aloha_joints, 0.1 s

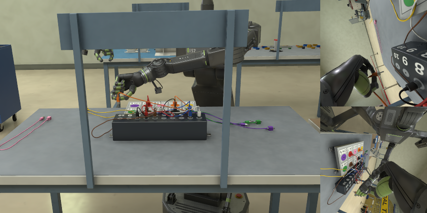R joints 90 92 -87 93 -24 83 27, 397 -368 271, 65 57 -51, -65 76 1, 13, tips 15 27 124, 15 66 125, 6 43 74, -10 40 66, -22 39 59. L joints 84 2 -100 74 16 -32 6, 626 -167 162, 90 -2 -44, 2 100 0, 1, tips 17 -34 107, 19 -55 110, 7 -46 61, -10 -44 54, -22 -43 49. Torso joints 455. Base. Camera 1660 532 530, -85 -42 -31, -44 90 -2
[1.459, 0.040, -1.750, 1.298, 0.287, -0.553, 0.105, 0.02, 0.017, -0.034, 0.107, 0.019, -0.055, 0.110, 0.007, -0.046, 0.061, -0.010, -0.044, 0.054, -0.022, -0.043, 0.049, 1.576, 1.606, -1.511, 1.630, -0.420, 1.446, 0.474, 0.13, 0.015, 0.027, 0.124, 0.015, 0.066, 0.125, 0.006, 0.043, 0.074, -0.010, 0.040, 0.066, -0.022, 0.039, 0.059, 0.455, 0.000, 0.000, 0.000]

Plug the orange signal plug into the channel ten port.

[1.462, 0.045, -1.750, 1.302, 0.291, -0.552, 0.103, 0.00, 0.019, -0.050, 0.098, 0.022, -0.037, 0.098, 0.007, -0.045, 0.061, -0.010, -0.044, 0.055, -0.022, -0.043, 0.050, 1.576, 1.606, -1.511, 1.631, -0.420, 1.446, 0.474, 0.13, 0.015, 0.027, 0.124, 0.015, 0.066, 0.125, 0.006, 0.044, 0.074, -0.010, 0.040, 0.067, -0.022, 0.039, 0.059, 0.455, 0.000, 0.000, 0.000]
